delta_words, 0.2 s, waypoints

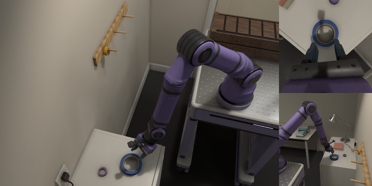R -19 1154 544, -46 86 -22, -61 -13 79, 48. Camera 2064, -1 78 62, 100 1 0

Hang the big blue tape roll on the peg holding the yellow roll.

R right 1 down 31 near 32 tipnear 4 cw 6 tipright 3
